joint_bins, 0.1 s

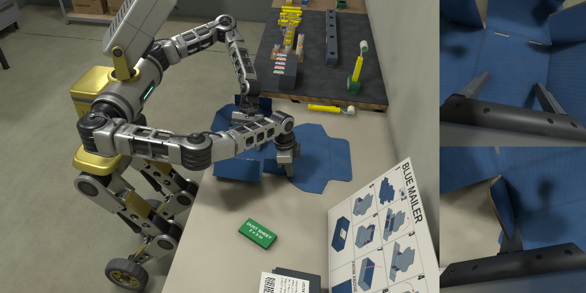R joints 90 6 -95 55 -98 76 -130, 601 -29 808, 24 1 -97, -1 100 0, 0. L joints 107 42 -124 108 -61 40 -42, 423 83 798, 1 -51 -86, -100 -2 0, 97. Torso joints 281. Base. Camera 579 -882 1658, -19 72 -66, 97 24 -1

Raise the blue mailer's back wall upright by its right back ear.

128 128 128 128 128 128 128 0 128 128 128 128 128 128 128 227 128 128 128 128
